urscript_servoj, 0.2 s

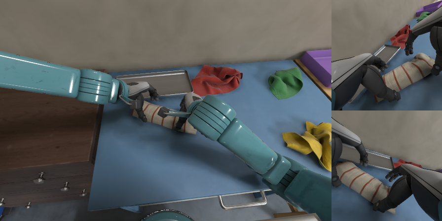R joints 35 18 -46 132 -2 -108 77, 458 -85 834, 13 27 -95, 92 -40 2, 80, tips 15 -1 124, 22 94 126, 4 94 125. L joints 114 27 -124 112 44 -33 96, 501 15 833, -12 -28 -95, -91 41 -1, 79, tips 15 0 124, 22 -94 126, 4 -94 126. Torso joints 219. Base. Head -6 54. Camera 178 -7 1262, 58 -6 -81, -10 -99 0
servoj([0.6172, 0.3218, -0.8069, 2.3032, -0.0309, -1.8783, 1.3497]) # right
rq_move(43) # right
set_thumb([0.015, -0.001, 0.124]) # right
set_index([0.022, 0.094, 0.126]) # right
set_middle([0.004, 0.094, 0.125]) # right
servoj([1.9817, 0.4774, -2.1715, 1.9506, 0.7690, -0.5675, 1.6772]) # left
rq_move(44) # left
set_thumb([0.015, 0.000, 0.124]) # left
set_index([0.022, -0.094, 0.126]) # left
set_middle([0.004, -0.094, 0.126]) # left
set_torso([0.219])
set_base([0.000, 0.000, 0.0000])
set_head([-0.1005, 0.9485])

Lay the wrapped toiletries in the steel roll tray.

servoj([0.6067, 0.3253, -0.8117, 2.2905, -0.0409, -1.8596, 1.3557]) # right
rq_move(42) # right
servoj([1.9647, 0.4721, -2.1723, 1.9352, 0.7584, -0.5573, 1.6702]) # left
rq_move(43) # left
set_thumb([0.015, 0.001, 0.124]) # left
set_index([0.021, -0.094, 0.126]) # left
